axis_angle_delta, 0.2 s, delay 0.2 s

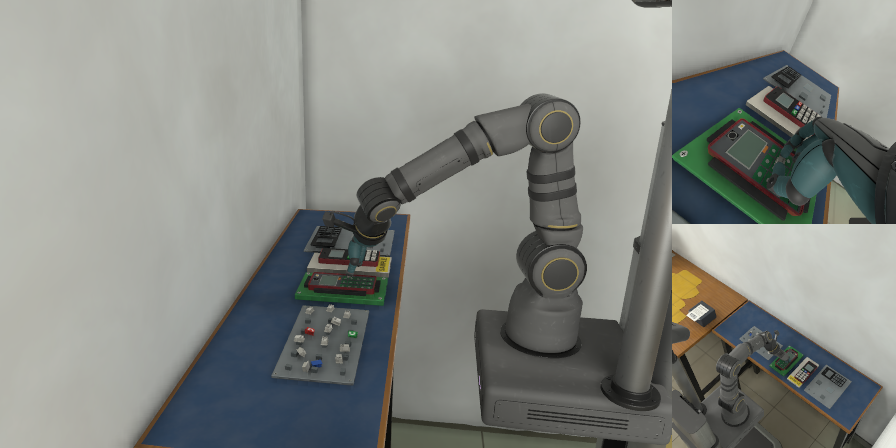R 438 -17 38, 26 12 -96, 2 -99 -12, 4, tips 14 26 90, 15 49 92, 6 37 58. Base. Camera 277 1026 538, 17 -92 -35, -98 -18 0

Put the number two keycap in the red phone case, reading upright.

position: -0.1 -0.2 -0.3; rotation: -0.52 0.08 -0.85 2.5; gripper: 0.0; thumb: 0.0 0.2 -0.1; index: 0.0 -0.3 -0.1; middle: 0.0 0.0 0.1
